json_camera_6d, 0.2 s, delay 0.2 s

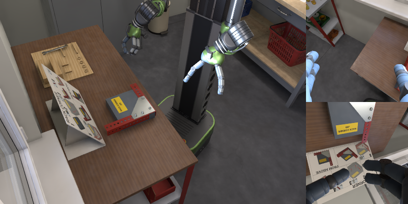R -129 -237 1436, -30 94 16, 60 32 -73, 22, tips 0 -20 130, 12 19 131, -12 19 130. L 199 -69 1144, -30 94 17, -85 -34 40, 126, tips 0 75 145, 12 -74 147, -12 -74 147. Base. Camera 1229, 4 -67 -74
{"right": {"position": [-0.129, -0.237, 1.436], "rotation": [0.741, 0.120, 0.661, 0.601, 0.320, -0.732], "gripper": 0.022, "thumb": [0.000, -0.020, 0.130], "index": [0.012, 0.019, 0.131], "middle": [-0.012, 0.019, 0.130]}, "left": {"position": [0.199, -0.069, 1.144], "rotation": [-0.436, 0.023, -0.900, -0.849, -0.343, 0.402], "gripper": 0.126, "thumb": [0.000, 0.075, 0.145], "index": [0.012, -0.074, 0.147], "middle": [-0.012, -0.074, 0.147]}, "base": [0.000, 0.000, 0.000]}

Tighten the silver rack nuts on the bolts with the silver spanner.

{"right": {"position": [-0.226, -0.299, 1.483], "rotation": [0.706, 0.072, 0.704, 0.547, 0.577, -0.607], "gripper": 0.022, "thumb": [0.000, -0.020, 0.129], "index": [0.012, 0.019, 0.131], "middle": [-0.012, 0.019, 0.131]}, "left": {"position": [0.199, -0.069, 1.144], "rotation": [-0.436, 0.022, -0.900, -0.849, -0.342, 0.402], "gripper": 0.126, "thumb": [0.000, 0.075, 0.145], "index": [0.012, -0.074, 0.147], "middle": [-0.012, -0.074, 0.147]}, "base": [0.000, 0.000, -0.001]}
